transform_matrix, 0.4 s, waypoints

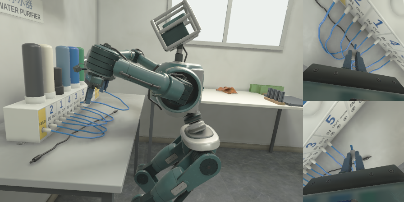R 432 -168 136, 24 -12 -96, -54 -84 -3, 12. L 442 92 134, 24 6 -97, 47 -88 6, 12. Base. Camera 164 981 363, -2 -97 -23, -100 0 7
right matrix: 0.806 -0.542 0.237 0.432 -0.530 -0.840 -0.118 -0.168 0.263 -0.030 -0.964 0.136; gripper: 0.012
left matrix: 0.847 0.474 0.242 0.442 0.474 -0.879 0.062 0.092 0.242 0.062 -0.968 0.134; gripper: 0.012
base: 0.000 0.000 0.000

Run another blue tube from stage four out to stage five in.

right matrix: 0.960 -0.096 0.263 0.492 -0.107 -0.994 0.028 -0.155 0.259 -0.055 -0.964 0.087; gripper: 0.000
left matrix: 0.966 0.040 0.254 0.496 0.061 -0.995 -0.075 0.008 0.250 0.088 -0.964 0.087; gripper: 0.000
